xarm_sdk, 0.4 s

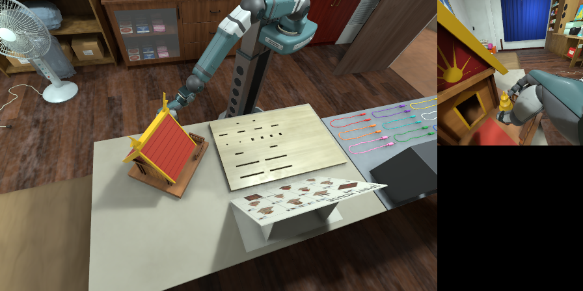R 50 -807 891, 49 -51 -71, -72 -69 1, 27, tips 16 18 124, 15 76 126, 6 43 70. Base. Camera 539 -1044 1588, -34 43 -84, 70 71 8
arm.set_servo_cartesian([50.5, -806.9, 891.3, 179.4, -45.0, -45.8])
arm.set_gripper_position(240)
arm.move_thumb(15.5, 17.5, 124.4)
arm.move_index(15.3, 76.0, 125.7)
arm.move_middle(6.4, 43.2, 69.9)
base.move(0.0, 0.0, 0.0)

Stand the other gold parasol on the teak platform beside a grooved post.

arm.set_servo_cartesian([50.7, -806.2, 904.2, 179.4, -45.0, -45.8])
arm.set_gripper_position(238)
arm.move_thumb(15.6, 17.9, 124.4)
arm.move_index(15.4, 76.2, 125.7)
arm.move_middle(6.4, 43.2, 73.8)
